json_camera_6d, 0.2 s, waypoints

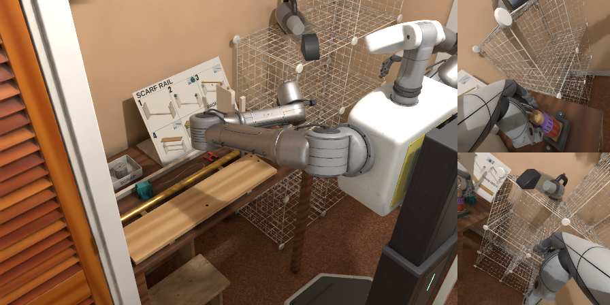R 645 -278 1710, 1 78 63, -63 -48 61, 104, tips 9 -10 133, 25 112 135, 7 113 135, -11 113 131. L 210 -101 1691, 2 78 62, 12 61 -78, 37, tips 14 -24 134, 25 -78 136, 7 -77 135, -11 -78 132. Base. Camera 1107, -1 -78 -63
{"right": {"position": [0.645, -0.278, 1.710], "rotation": [-0.774, 0.403, -0.488, -0.633, -0.481, 0.607], "gripper": 0.104, "thumb": [0.009, -0.010, 0.133], "index": [0.025, 0.112, 0.135], "middle": [0.007, 0.113, 0.135], "ring": [-0.011, 0.113, 0.131]}, "left": {"position": [0.210, -0.101, 1.691], "rotation": [0.993, -0.087, 0.080, 0.117, 0.614, -0.781], "gripper": 0.037, "thumb": [0.014, -0.024, 0.134], "index": [0.025, -0.078, 0.136], "middle": [0.007, -0.077, 0.135], "ring": [-0.011, -0.078, 0.132]}, "base": [0.000, 0.000, 0.000]}

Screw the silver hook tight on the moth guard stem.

{"right": {"position": [0.645, -0.278, 1.711], "rotation": [-0.774, 0.403, -0.488, -0.633, -0.480, 0.607], "gripper": 0.104, "thumb": [0.009, -0.010, 0.133], "index": [0.025, 0.112, 0.135], "middle": [0.007, 0.113, 0.135], "ring": [-0.011, 0.113, 0.131]}, "left": {"position": [0.211, -0.102, 1.691], "rotation": [0.897, -0.281, 0.341, 0.442, 0.560, -0.701], "gripper": 0.037, "thumb": [0.014, -0.024, 0.134], "index": [0.025, -0.078, 0.136], "middle": [0.007, -0.077, 0.135], "ring": [-0.011, -0.078, 0.132]}, "base": [0.000, 0.000, 0.000]}
